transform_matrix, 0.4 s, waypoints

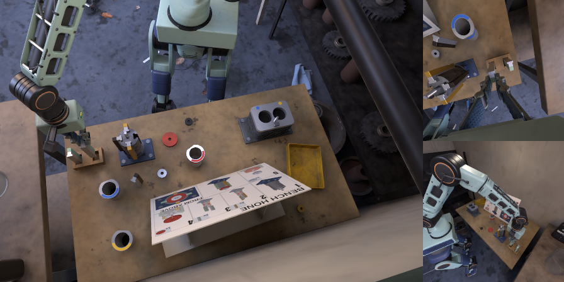R 484 -280 952, 1 0 -100, 30 -95 1, 11. Base. Camera 755 72 1765, -35 4 -94, -7 100 7
matrix: 0.955 0.297 0.008 0.484 0.297 -0.955 -0.004 -0.280 0.006 0.007 -1.000 0.952; gripper: 0.011
base: 0.000 0.000 0.000

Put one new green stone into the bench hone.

matrix: 0.996 -0.094 0.008 0.466 -0.094 -0.996 -0.001 -0.255 0.008 0.000 -1.000 1.026; gripper: 0.000
